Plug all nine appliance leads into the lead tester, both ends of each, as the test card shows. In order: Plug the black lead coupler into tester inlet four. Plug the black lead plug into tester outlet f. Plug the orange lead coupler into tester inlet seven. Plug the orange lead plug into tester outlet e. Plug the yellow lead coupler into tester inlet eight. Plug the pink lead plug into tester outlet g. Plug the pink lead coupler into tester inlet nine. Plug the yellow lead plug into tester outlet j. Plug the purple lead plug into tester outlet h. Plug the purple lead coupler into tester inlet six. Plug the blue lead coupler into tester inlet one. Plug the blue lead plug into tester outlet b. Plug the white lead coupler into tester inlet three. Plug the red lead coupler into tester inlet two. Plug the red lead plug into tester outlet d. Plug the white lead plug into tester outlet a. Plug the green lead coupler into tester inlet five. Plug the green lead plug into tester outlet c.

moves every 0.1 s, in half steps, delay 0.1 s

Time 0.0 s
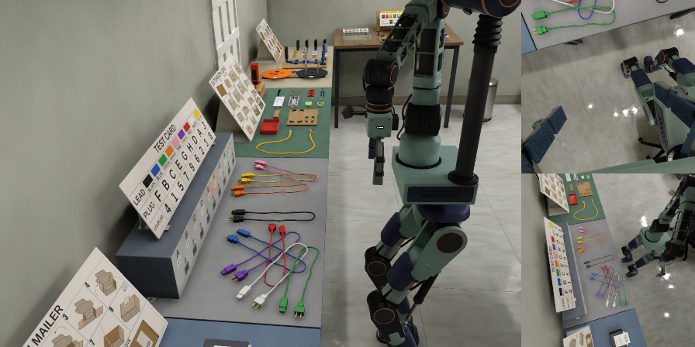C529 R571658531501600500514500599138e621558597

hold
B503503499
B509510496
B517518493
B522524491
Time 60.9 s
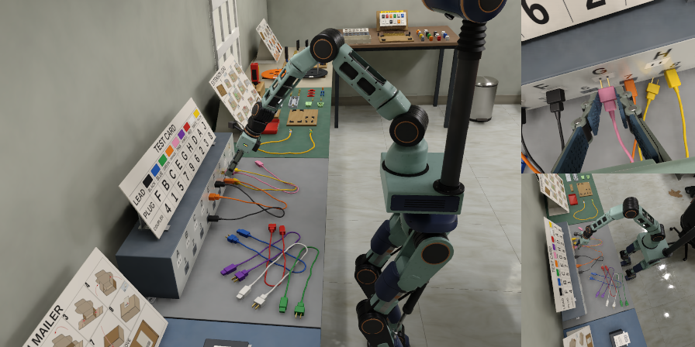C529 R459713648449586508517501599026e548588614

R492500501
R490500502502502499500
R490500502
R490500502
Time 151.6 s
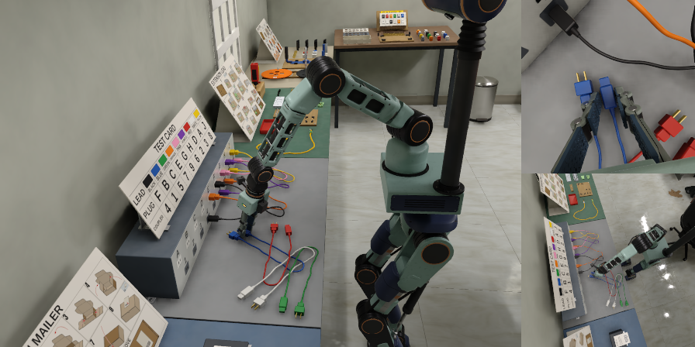C529 R473736580476595520564500577023e539597560

hold
hold
hold
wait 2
R499474498
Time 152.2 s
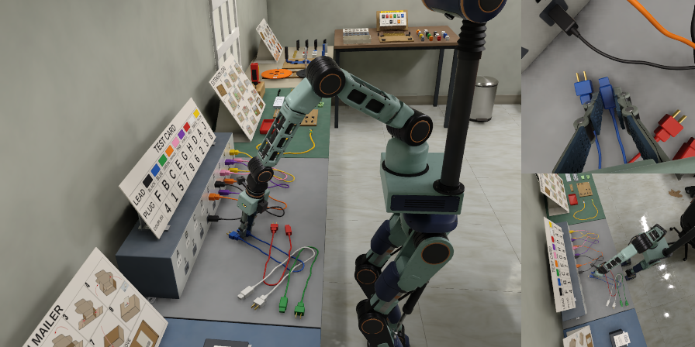C529 R473736580476595520564500577020e539597560

R500444496500498500500
R500416483500492500500
R496406467500486500500e546442525
R482422436500480500500e535462512
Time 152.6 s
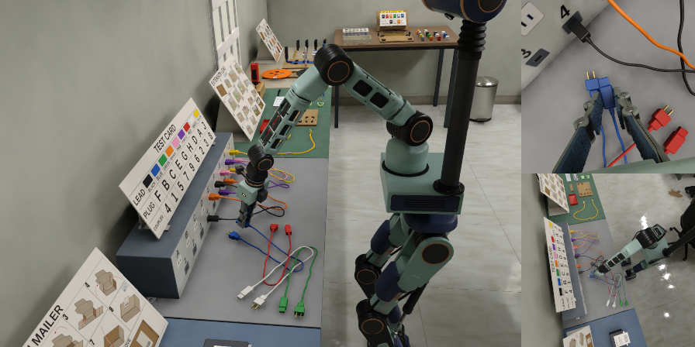C529 R473723577475595519561500580020e545589562

R471448408500474500500e517488489
R463478388502472499500
R462498384500474500500
R459504383498474501500
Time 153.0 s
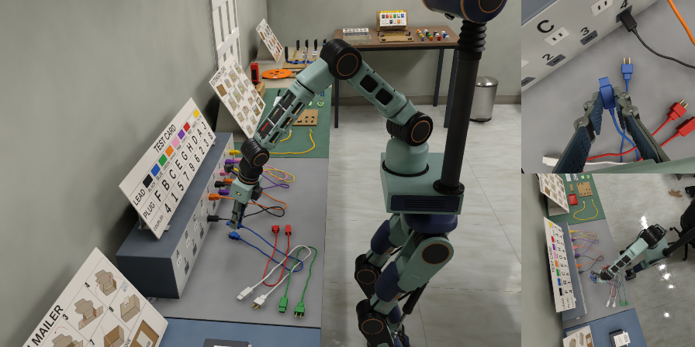C529 R467713556472595514544499590020e549585561

R458506385498474501500
R451516390499472503500
R444532406499474503500
R435556437499480503500
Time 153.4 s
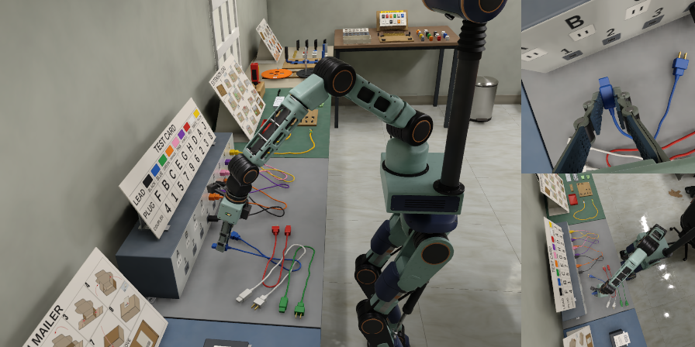C529 R457716531470595508525499597020e544594553

R431570471499488503500
R441554493
R456526502
R472506504
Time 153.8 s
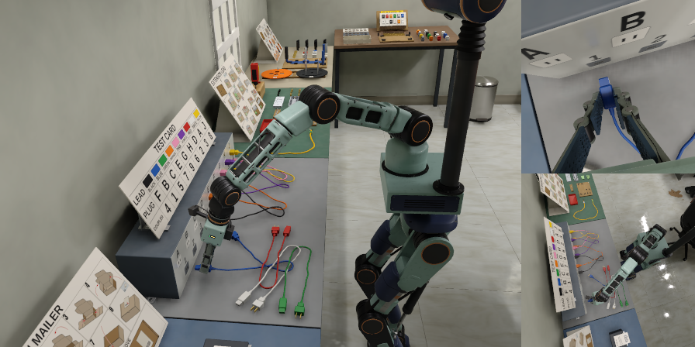C529 R443728525469595506518499598020e534612550

R482502505
hold
hold
hold
